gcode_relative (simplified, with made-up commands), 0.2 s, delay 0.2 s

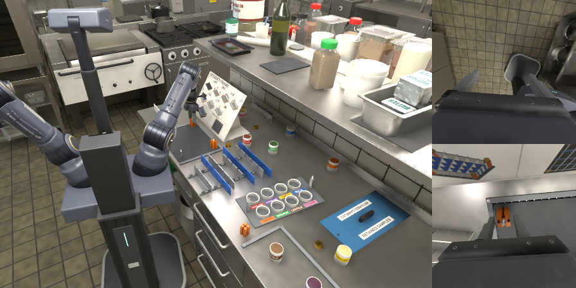R 505 -432 59, 0 0 -100, -97 -26 0, 42. L 259 401 254, 1 0 -100, 29 -96 0, 110. Base. Camera -1056 -178 1009, 78 -20 -59, -26 -97 0

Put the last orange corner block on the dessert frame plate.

T1 G91 G1 X-30.3 Y-16.9 Z12.6 A0.1 B0.5 C-2.1 S42.2
T2 G91 G1 X-0.2 Y0.4 Z-0.1
